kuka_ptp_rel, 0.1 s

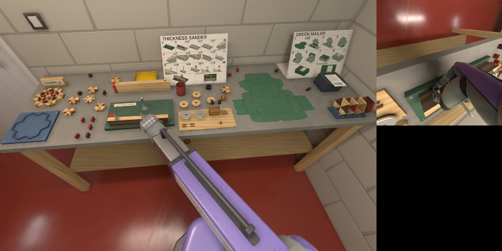R joints -56 82 111 -18 -47 -85, 517 534 43, 88 -7 -48, -31 66 -68, 0, tips 15 35 121, 16 61 122, 7 33 70, -8 29 64, -17 31 57. Torso joints 649. Base. Camera 26 198 780, 57 20 -80, 33 -94 0

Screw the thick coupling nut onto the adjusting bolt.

PTP_REL {A1 -1.36, A2 -0.49, A3 11.0, A4 -4.83, A5 -3.64, A6 0.21}
